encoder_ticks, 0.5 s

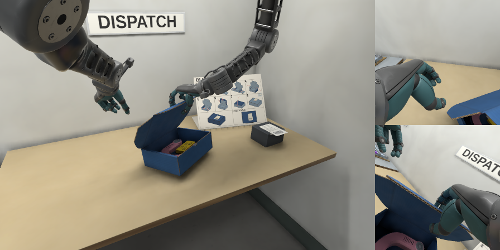R joints 9 31 -88 106 -53 -79 100, 295 -46 238, 42 -1 -91, 91 1 42, 41, tips 15 19 124, 23 77 125, 6 75 125, -10 42 59. L joints 3 61 -51 116 14 -29 80, 379 177 284, -4 -49 -87, -100 -1 5, 40, tips 15 -19 124, 24 -74 125, 6 -75 125, -10 -40 67. Torso joints 686. Base. Camera -234 652 577, 51 -74 -43, -82 -57 0
2151,2405,1049,3256,1446,1147,3190,41,15,19,124,23,77,125,6,75,125,-10,42,59,2083,2745,1464,3373,2207,1722,2961,40,15,-19,124,24,-74,125,6,-75,125,-10,-40,67,686,0,0,2048

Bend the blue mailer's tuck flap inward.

2157,2407,1050,3266,1453,1142,3183,41,15,17,125,23,74,125,6,74,126,-10,41,65,2084,2746,1464,3373,2208,1722,2961,40,15,-19,124,24,-74,125,6,-75,125,-10,-40,66,686,0,0,2048
